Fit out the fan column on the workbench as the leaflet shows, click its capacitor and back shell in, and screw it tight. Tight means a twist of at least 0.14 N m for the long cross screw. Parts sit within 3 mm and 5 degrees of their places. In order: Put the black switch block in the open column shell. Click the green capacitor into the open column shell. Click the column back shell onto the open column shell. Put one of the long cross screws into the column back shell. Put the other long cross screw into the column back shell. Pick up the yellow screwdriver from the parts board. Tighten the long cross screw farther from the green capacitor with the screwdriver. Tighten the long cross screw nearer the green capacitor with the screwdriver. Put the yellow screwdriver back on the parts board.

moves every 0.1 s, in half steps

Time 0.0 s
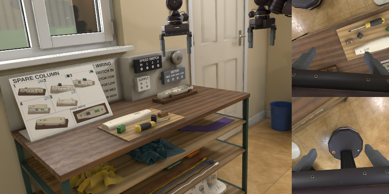C515 R638531568500600500596500527110e710508523 L533529540500600500404500473110e542424475

R504498499 L503498497
B501502503
B504506510
R500500498 B508511520
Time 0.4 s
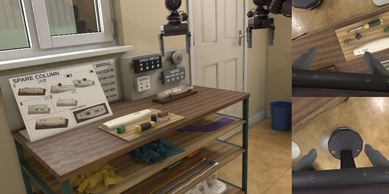C515 R635531567500600500596500529110e708508524 L530529538500600500404500471110e540424474

B512517530
B516523539
B519528547
B521532555
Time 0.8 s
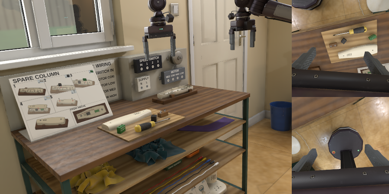C515 R611531566500600500591500542110e692508531 L511529523500600500409500458110e531424463

B524536562
B526539567
B527542571
B528545575
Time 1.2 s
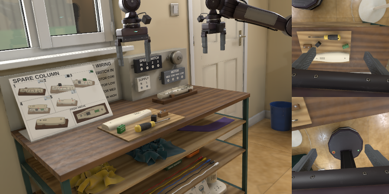C515 R574531556500600500580500560110e661508539 L485529492500600500420500440110e518424438

B529546577
B529546578
B528545577
B528545576
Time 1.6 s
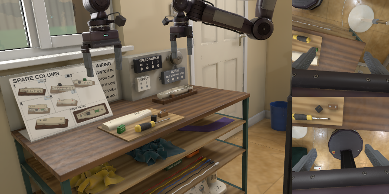C515 R535531534501600500563500577110e624508540 L464530452501600500437500423110e509424407

L508494498 B527543573
B526540568
B524536562
B522533557
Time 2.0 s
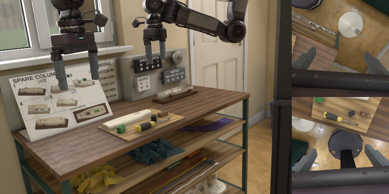C515 R507531510501600500546500589110e592508533 L455530414500600500454500411110e508424379

B519529549
B516524541
B512518532
B509512522
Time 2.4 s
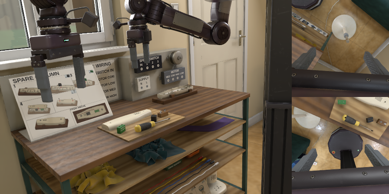C515 R493531493501600500535499594110e574509525 L453530392500600500465501406110e511424362

B505507512
hold
hold
hold
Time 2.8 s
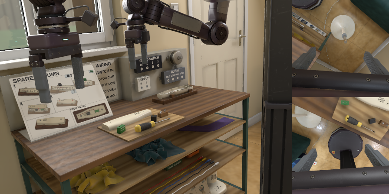C515 R492531492500600500534500594110e571509524 L453529390500600500466500406110e511424359

hold
hold
hold
hold
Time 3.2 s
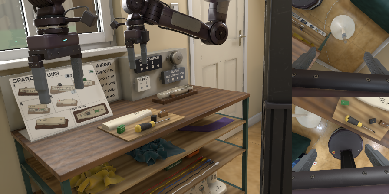C515 R492531491501600500534500594110e570508524 L453529389500600500466500406110e511424359

hold
hold
R502498502
R496496499501498504500
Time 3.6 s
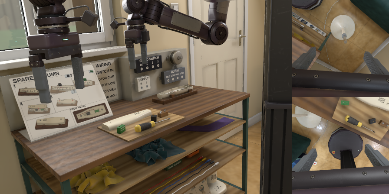C515 R492531491500600500534500594110e570508524 L453529390500600500466500406110e511424359

R481492498505492511500
R467484497507486521500
R454476494510482528500
R442470488512476534500
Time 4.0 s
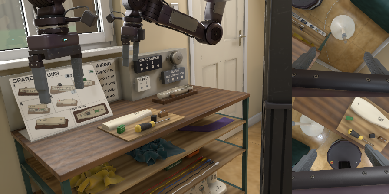C515 R483527490482598506522498597110e566508528 L453529390500600500466500406110e511424359

R435464482513468542500
R432458472516460546500
R434454461517454548500
R442456451516448546500
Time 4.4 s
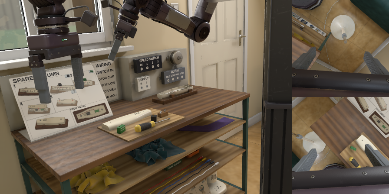C515 R467518482448585506492488599110e556503539 L453529390500600500466500406110e511424359

R457464446518440543500
R473478444519436539500e447454565
R491496449521434530500e445442567
R510520463523432520500e452436568
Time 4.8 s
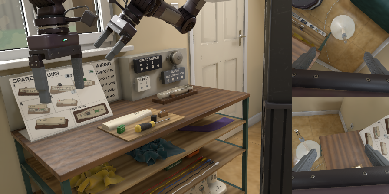C515 R462515470429569487452466581110e545493553 L453529390500600500466500406110e511424359

R527542484525432509500e460430568
R540560514528436498500e465426565
R549574545530444487500e473422561
R555580574530452479500e480418558
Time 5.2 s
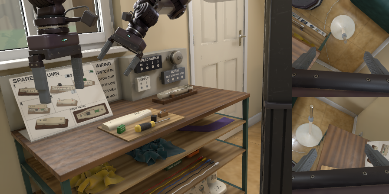C515 R470530476441576472422455543110e537476569 L453529390500600500466500406110e511424359

R561576601530460471500e485416554
R564568623529470465500e492418547
R565554635529480463500e499424541
R563538638527488463500e501426534
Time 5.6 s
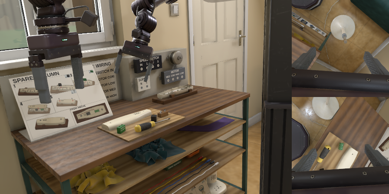C515 R484544503468593481406471517110e536459580 L453529390500600500466500406110e511424359

R564524633523496464500e506434529
R562512623521500467500e510444525
R556504606518502469500e508454519
R548498586513504475500e507462513
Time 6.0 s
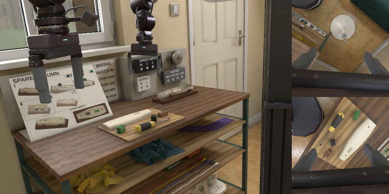C515 R496546528491600495401492514110e539446587 L453529390500600500466500406110e511424359

R539494567510506479500e506472509
R529494547507506486500e503480505
R518496527505502493500
hold
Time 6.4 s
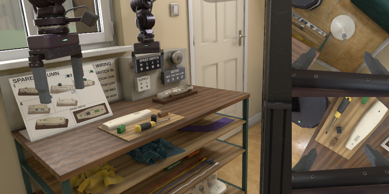C515 R501545537500600500401500517110e541441589 L453529390500600500466500406110e511424359

hold
hold
hold
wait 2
R504498501
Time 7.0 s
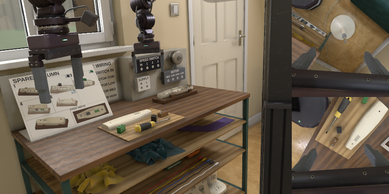C515 R501545537500600500401500517110e541441589 L453529390500600500466500406110e511424359

R507498503
hold
hold
hold
R502502500 L504500499
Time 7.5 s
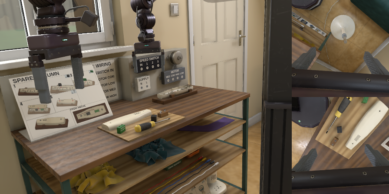C515 R501545537500600500401500517110e541441589 L453529390500600500466500406110e511424359

R502512500e495512497 L504510499e493506506
R502524502e495526497 L504522501e493520506
R502534502e498538498 L504532501e495534503
R502544502e497544497 L502542502e493536506
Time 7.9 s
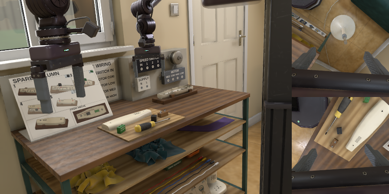C515 R501552537500600500401500517110e541446589 L453536390500600500466500406110e511429359

R502554502e495550495 L504552499e488536509
R502552502e497550497 L504548499e491538506
R504540501e498542498 L504538501e495536503
R504534501500502500500e498538498 L504534501e495534503
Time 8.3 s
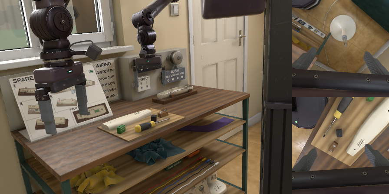C515 R501563537500600500401500517110e540456589 L453547390500600500466500406110e510438360

R502534502e498536498 L504532501e495532503
R502532502e498534498 L504530499e495528505
R502538502e498538498 L504536499e493532506
R502536502e498540498 L502534502e495536503
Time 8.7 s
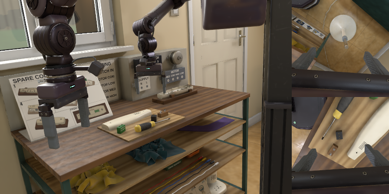C515 R501571537500600500402500517110e540464589 L453555390500600500466500406110e510447360

R502534502e498538498 L504532501e497534503
R502536502e498538498 L504534499e495534503
R504534501e498536498 L504532499e495532503
R502534500e498536498 L504532499e495530505
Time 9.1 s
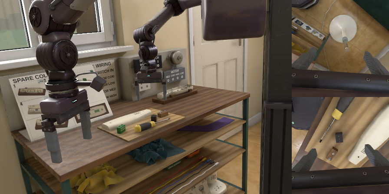C515 R501579537500600500402500517110e541473589 L453563390500600500466500406110e510455360

R502532500e498536498 L504530501e497534503
R502524502e498530500 L504522501e500534500
R502510502e498516500 L502510502e497514503
Le493500506
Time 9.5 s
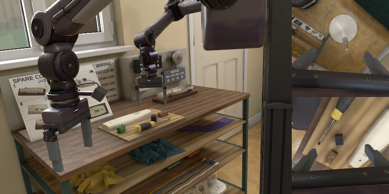C515 R501583537500600500402500517110e541479589 L453567390500600500466500406110e511462359

hold
L506498499
hold
R502500502500500500460
R502510500500498500460
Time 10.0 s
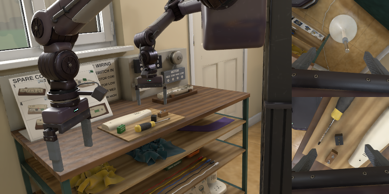C515 R501583537500600500402500517110e541479589 L453567390500600500466500406110e511462359

R503524497500498500460
R505532497500498500500
R506536499500498502460
R506538499500498502460
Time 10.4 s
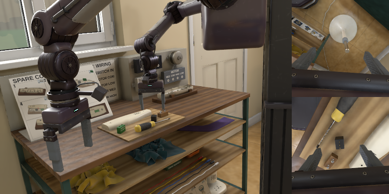C515 R502590536500600500401500516080e540482588 L453567390500600500466500406110e511462359

R504538499500498500466
R502538500
R502536502
R502524502
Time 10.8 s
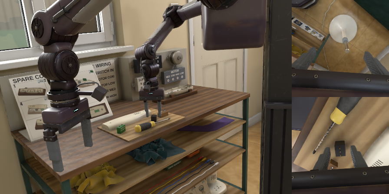C515 R502599536500600500401500515046e538487586 L453567390500600500466500406110e511462359

R502508502
hold
R502498500500500500460
R502498500500500500460
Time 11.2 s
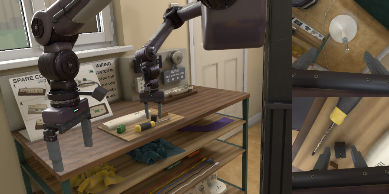C515 R502600536500600500401500515046e538488586 L453567390500600500466500406110e511462359

R502500502498500502460
R502500502
R502500502500500500463
hold
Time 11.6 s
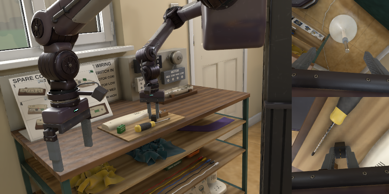C515 R502600536500600500401500515023e539488586 L453567390500600500466500406110e511462359

hold
R502498500
hold
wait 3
R502482502
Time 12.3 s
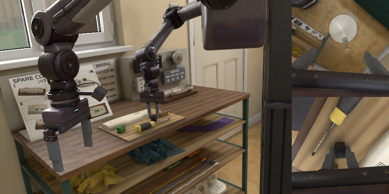C515 R502600536500600500401500515023e539488586 L453567390500600500466500406110e511462359

R502462502e501478506
R504456509500502500500e504474507
R504458520500504500500e514476515
R510458543500508500500e531470528
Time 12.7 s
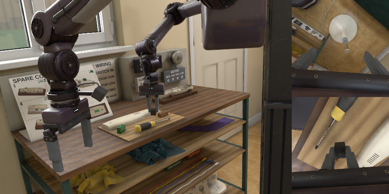C515 R502591538500600500401500516023e541483589 L453567390500600500466500406110e511462359

R516456570500510500500
R522454591500514500500
R527456603500516500500
R528460607500518500500
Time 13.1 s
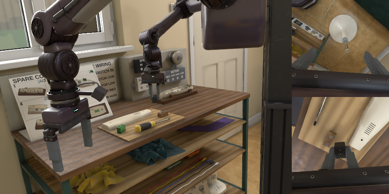C515 R506581557499600500404499526023e556476599 L453567390500600500466500406110e511462359

R530466608500522498500
R532470608500524498500e577484524
R534474609500526500500e574486512
R537480611502528500500e570492511
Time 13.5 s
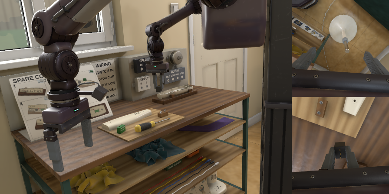C515 R513574581500600500410500544023e575472604 L453567390500600500466500406110e511462359

R541486610502530500500e561502505
R543492609500530500500e556502502
R545500609500528500500e545502500
R547506609502526500500e534504499
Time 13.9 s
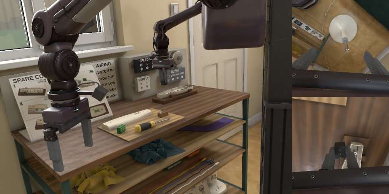C515 R522573606500600500422500563023e589473605 L453567390500600500466500406110e511462359

R548512604502526500500e524504499
R548522598500522500500
R546530588502518500500
R536534562502514500500
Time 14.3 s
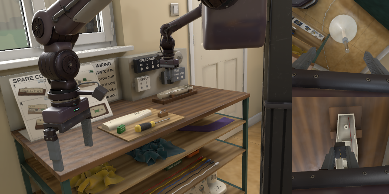C515 R532578628501600500434501575023e593474604 L453567390500600500466500406110e511462359

R522536536500510502500
R510536516502506502500
R505534503
R502520498500500500500
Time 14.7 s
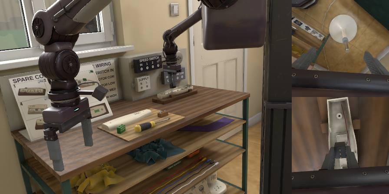C515 R535586633500600501438500578023e591476604 L453567390500600500466500406110e511462359

hold
hold
hold
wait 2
R500498498
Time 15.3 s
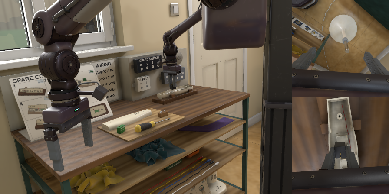C515 R535587633500600500438500578023e591476605 L453567390500600500466500406110e511462359

hold
hold
hold
R496502499502498500500
R490506500502496500500
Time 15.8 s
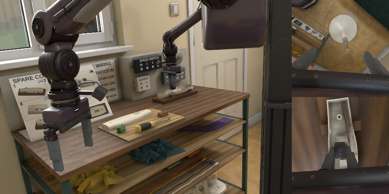C515 R534587633500600501437500578023e590476605 L453567390500600500466500406110e511462359

R492512502500496500500
R498516500
R502510500
hold
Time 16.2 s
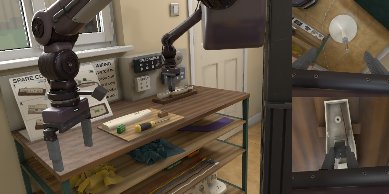C515 R533590633501600501436500577023e587477605 L453567390500600500466500406110e511462359

hold
hold
hold
R500502500
